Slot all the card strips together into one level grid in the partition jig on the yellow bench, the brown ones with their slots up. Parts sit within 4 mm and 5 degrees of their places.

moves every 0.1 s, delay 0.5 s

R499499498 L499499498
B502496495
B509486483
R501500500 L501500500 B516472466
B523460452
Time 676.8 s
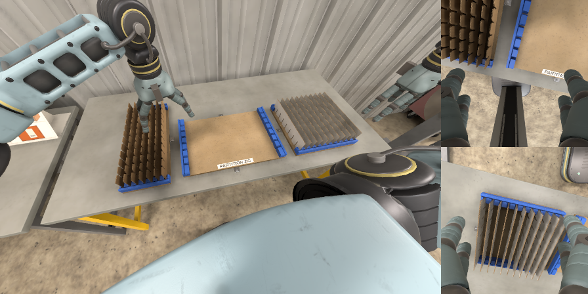C557 R632584341500600500410500457112t519434631i519566631m481566631r481434631e613522267 L461579328500600500590500543112t519566631i519434631m481434631r481566631e411539271 E474557

B526454444
B527453444
B523458449
B518467461
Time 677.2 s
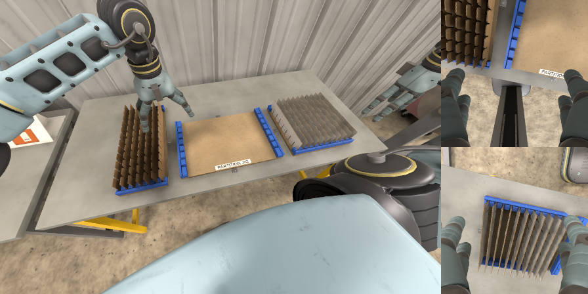C557 R633583342501600501410501457112t519434631i519566631m481566631r481434631e613522269 L461578329501600500590499543112t519566631i519434631m481434631r481566631e412539271 E474557

B511481476
hold
hold
hold
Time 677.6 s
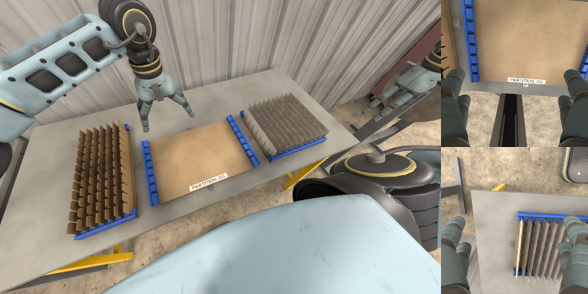C557 R632585341500600499410500457112t519434631i519566631m481566631r481434631e610522266 L461579328500600499590501543112t519566631i519434631m481434631r481566631e409539266 E474557

hold
hold
hold
hold
